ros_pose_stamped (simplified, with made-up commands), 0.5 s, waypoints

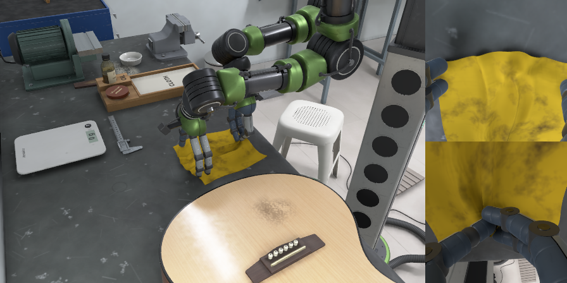R 217 287 35, 1 -1 -100, 88 -47 2, 0, tips 0 -9 142, 12 -5 144, -12 3 143. L 266 430 30, -1 1 -100, 88 -48 -2, 114, tips 0 75 146, 12 -55 147, -12 -57 147. Base. Camera -211 1029 650, 46 -66 -60, -82 -57 0
right_pose: {position: {x: 0.2170, y: 0.2874, z: 0.0352}, orientation: {x: 0.858, y: 0.513, z: 0.004, w: 0.007}}
right_gripper: {position: 0.0000}
right_thumb: {thumb_x: 0.0000, thumb_y: -0.0092, thumb_z: 0.1419}
right_index: {index_x: 0.0115, index_y: -0.0048, index_z: 0.1442}
right_middle: {middle_x: -0.0115, middle_y: 0.0027, middle_z: 0.1428}
left_pose: {position: {x: 0.2660, y: 0.4302, z: 0.0296}, orientation: {x: -0.859, y: -0.512, z: 0.005, w: 0.006}}
left_gripper: {position: 0.1142}
left_thumb: {thumb_x: 0.0000, thumb_y: 0.0754, thumb_z: 0.1460}
left_index: {index_x: 0.0115, index_y: -0.0554, index_z: 0.1470}
left_middle: {middle_x: -0.0115, middle_y: -0.0565, middle_z: 0.1469}
base: {forward: 0.0000, left: 0.0000, turn_left: 0.000}

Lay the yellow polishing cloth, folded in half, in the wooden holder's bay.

right_pose: {position: {x: 0.2171, y: 0.2873, z: 0.0352}, orientation: {x: 0.858, y: 0.513, z: 0.004, w: 0.007}}
right_thumb: {thumb_x: 0.0000, thumb_y: 0.0024, thumb_z: 0.1365}
right_index: {index_x: 0.0115, index_y: -0.0153, index_z: 0.1377}
right_middle: {middle_x: -0.0115, middle_y: -0.0044, middle_z: 0.1397}
left_pose: {position: {x: 0.2696, y: 0.4288, z: 0.0342}, orientation: {x: -0.859, y: -0.512, z: 0.005, w: 0.009}}
left_gripper: {position: 0.0643}
left_thumb: {thumb_x: 0.0000, thumb_y: 0.0551, thumb_z: 0.1483}
left_index: {index_x: 0.0115, index_y: -0.0354, index_z: 0.1459}
left_middle: {middle_x: -0.0115, middle_y: -0.0359, middle_z: 0.1463}
base: {forward: 0.0000, left: -0.0001, turn_left: 0.000}
